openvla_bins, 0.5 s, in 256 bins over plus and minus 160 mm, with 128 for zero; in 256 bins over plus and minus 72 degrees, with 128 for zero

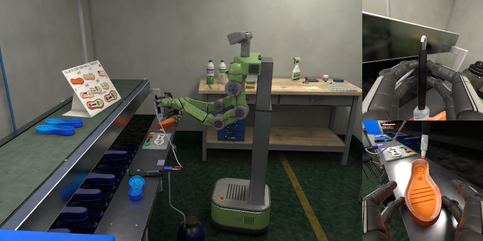R -84 -14 2581, -55 58 -60, -81 -19 56, 103, tips 18 -57 146, 18 62 147, -18 45 147, -18 -45 147. L -182 -151 2421, -71 -13 69, 68 -39 63, 9, tips 18 12 145, 18 -13 145, -18 -14 146, -18 13 145. Base. Camera 869, -1 -94 -33

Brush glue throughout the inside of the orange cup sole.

128 128 128 128 128 128 209 128 128 128 128 128 128 128 128 128 128 128 128 158 121 185 143 120 115 0 128 128 128 128 128 128 128 128 128 128 128 128 128 128 128
